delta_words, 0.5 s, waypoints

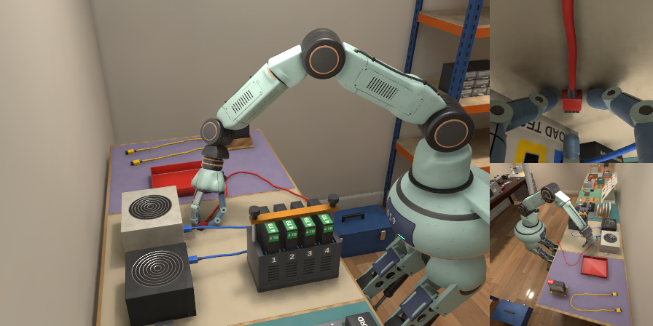R -131 736 971, -19 89 -41, 62 -21 -75, 43, tips 0 -24 148, 22 13 147, -35 20 147. Base. Camera 757, -1 49 87, 100 2 0

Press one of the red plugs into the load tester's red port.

R down 3 near 1 tipaway 0 close 12t500513497i496498501m500500500 B500500500
